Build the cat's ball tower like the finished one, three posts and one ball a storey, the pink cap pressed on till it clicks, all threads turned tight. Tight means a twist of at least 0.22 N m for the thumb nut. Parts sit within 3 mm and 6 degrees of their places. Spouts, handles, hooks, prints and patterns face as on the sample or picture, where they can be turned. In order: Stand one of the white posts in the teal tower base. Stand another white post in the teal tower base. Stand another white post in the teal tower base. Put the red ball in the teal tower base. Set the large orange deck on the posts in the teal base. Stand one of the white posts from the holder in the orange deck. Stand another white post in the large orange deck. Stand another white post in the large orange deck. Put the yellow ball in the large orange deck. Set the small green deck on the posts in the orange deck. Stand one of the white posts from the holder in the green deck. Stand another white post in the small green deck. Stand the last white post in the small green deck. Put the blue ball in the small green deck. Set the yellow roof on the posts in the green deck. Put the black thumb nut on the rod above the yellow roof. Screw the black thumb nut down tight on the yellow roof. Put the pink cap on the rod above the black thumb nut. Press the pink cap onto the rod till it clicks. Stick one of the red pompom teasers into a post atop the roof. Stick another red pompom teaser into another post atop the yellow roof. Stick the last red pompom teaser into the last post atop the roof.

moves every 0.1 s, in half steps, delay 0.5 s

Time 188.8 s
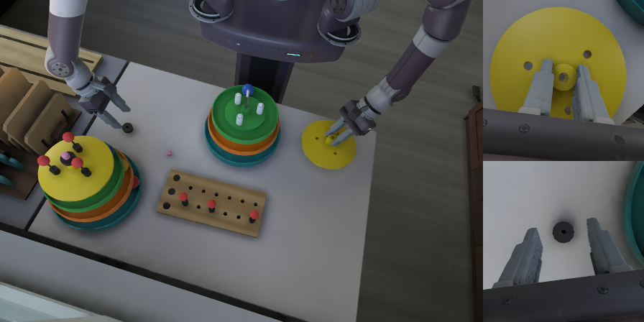C565 R419701375538592491476500403052e430593404 L579698364454586478458500591025e601580387

L433406515502522503500
L425414515501522502500
L418422518499524503500
L409434519499528503500
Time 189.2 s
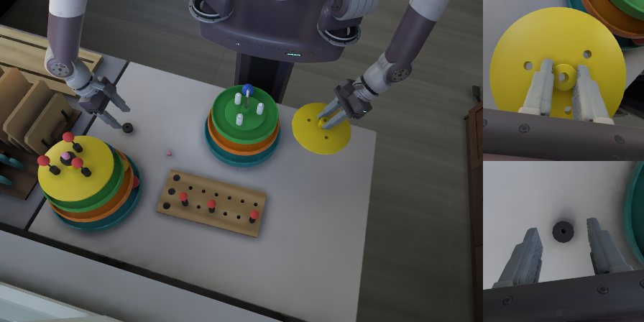C565 R419701375538592491476500403052e430593404 L566678366452586484469501595025e588563397

L400446521501530502500
L396462521501532502500
L391476522501532504500
L397490520501530504500
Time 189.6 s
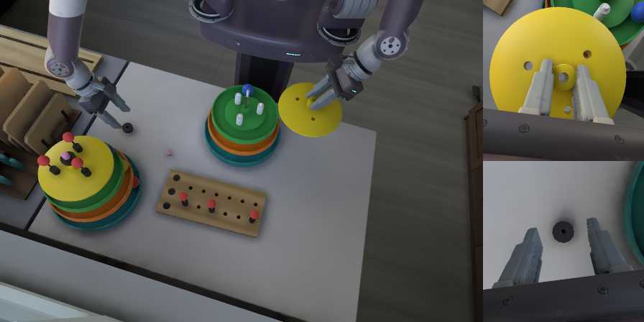C565 R419701375538592491476500403052e430593404 L552660369450586491483500599025e579552412

L409502519501526502500
L434512514499520503500
L465522509499512503500
L489522505
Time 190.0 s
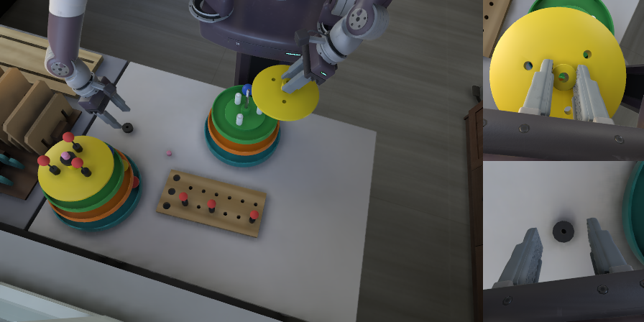C565 R419701375538592490476500403052e430593404 L532649373450587502504500600025e574549418

hold
hold
hold
L502500503500502500500
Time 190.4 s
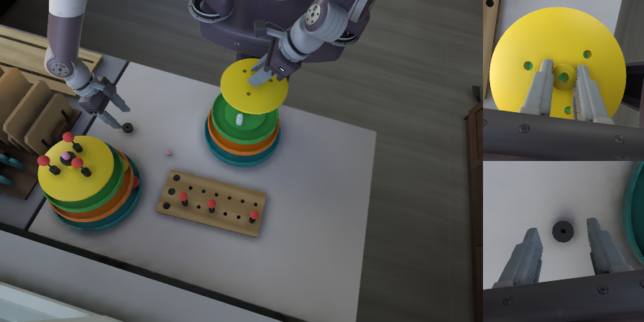C565 R419702375538592491476500403052e430593404 L513649376451586511522500597025e567551412

L502504506501506502500
L502506506
L502508503
L502508503
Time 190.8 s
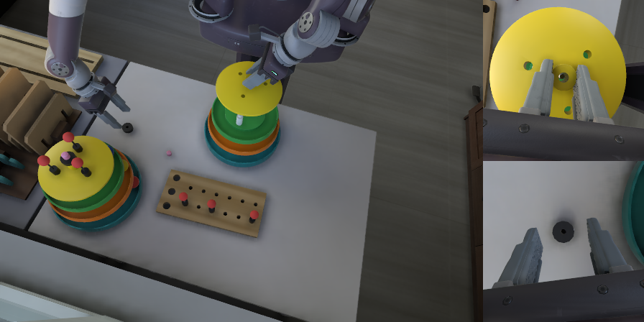C565 R419701375538592491476500403052e430593404 L511652377450586512524500597025e565552409

L502506503
L501506502
L503508501
L503506501
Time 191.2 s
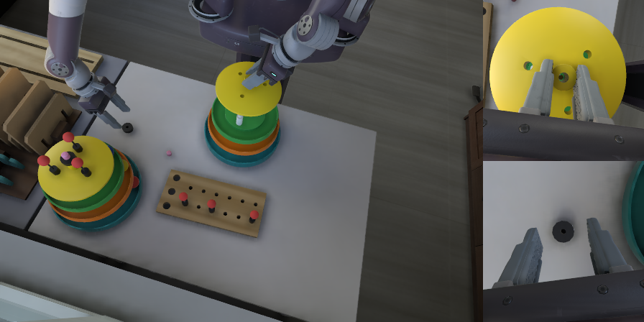C565 R419701375538592491476500403052e430593404 L511653377450585514527500596025e565552408

L504502502
hold
hold
hold
